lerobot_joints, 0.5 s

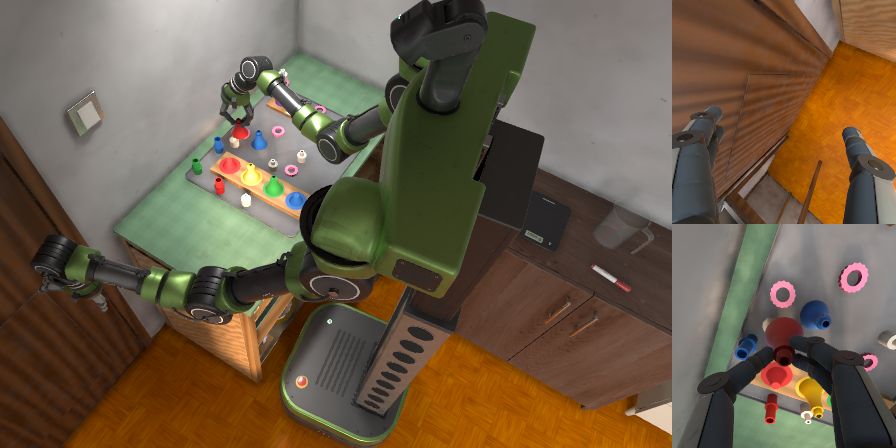R joints 20 26 76 28 -73 134, 655 -381 127, 0 -1 -100, -91 -41 0, 16, tips 0 -18 146, 12 14 147, -12 15 147. L joints 12 35 64 0 -111 0, 707 354 145, 47 10 -88, -86 -18 -48, 126, tips 0 75 145, 12 -74 147, -12 -74 147. Torso joints 718. Base. Camera 4 596 1325, 14 -53 -84, -92 -39 9
{"right_j1.pos": 20.4, "right_j2.pos": 25.8, "right_j3.pos": 76.1, "right_j4.pos": 27.8, "right_j5.pos": -72.9, "right_j6.pos": 134.2, "right_grip.pos": 13, "right_thumb_x.pos": 0.0, "right_thumb_y.pos": -18.5, "right_thumb_z.pos": 145.6, "right_index_x.pos": 11.5, "right_index_y.pos": 14.3, "right_index_z.pos": 146.9, "right_middle_x.pos": -11.5, "right_middle_y.pos": 15.0, "right_middle_z.pos": 146.5, "left_j1.pos": 12.0, "left_j2.pos": 35.4, "left_j3.pos": 64.4, "left_j4.pos": -0.1, "left_j5.pos": -110.9, "left_j6.pos": -0.1, "left_grip.pos": 100, "left_thumb_x.pos": 0.0, "left_thumb_y.pos": 75.2, "left_thumb_z.pos": 145.4, "left_index_x.pos": 11.5, "left_index_y.pos": -74.1, "left_index_z.pos": 146.5, "left_middle_x.pos": -11.5, "left_middle_y.pos": -74.1, "left_middle_z.pos": 146.5, "t1.pos": 717.7, "forward.pos": 0.0, "left.pos": 0.0, "turn_left.pos": 0.0}

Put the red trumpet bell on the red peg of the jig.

{"right_j1.pos": 9.5, "right_j2.pos": 18.6, "right_j3.pos": 86.3, "right_j4.pos": 21.9, "right_j5.pos": -71.3, "right_j6.pos": 145.6, "right_grip.pos": 1, "right_thumb_x.pos": 0.0, "right_thumb_y.pos": -15.0, "right_thumb_z.pos": 144.5, "right_index_x.pos": 11.5, "right_index_y.pos": 10.5, "right_index_z.pos": 145.4, "right_middle_x.pos": -11.5, "right_middle_y.pos": 12.3, "right_middle_z.pos": 145.7, "left_j1.pos": 12.0, "left_j2.pos": 35.4, "left_j3.pos": 64.4, "left_j4.pos": -0.1, "left_j5.pos": -110.9, "left_j6.pos": -0.1, "left_grip.pos": 100, "left_thumb_x.pos": 0.0, "left_thumb_y.pos": 75.2, "left_thumb_z.pos": 145.4, "left_index_x.pos": 11.5, "left_index_y.pos": -74.1, "left_index_z.pos": 146.5, "left_middle_x.pos": -11.5, "left_middle_y.pos": -74.1, "left_middle_z.pos": 146.5, "t1.pos": 717.7, "forward.pos": 0.1, "left.pos": -0.1, "turn_left.pos": 0.0}
